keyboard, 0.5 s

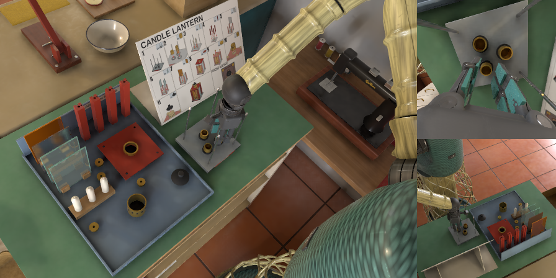R 210 993 626, 0 100 -1, -26 1 97, 34. Base. Camera 1056, 14 85 51, 99 -17 0

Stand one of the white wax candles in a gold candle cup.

> a33 r100 s20 q2
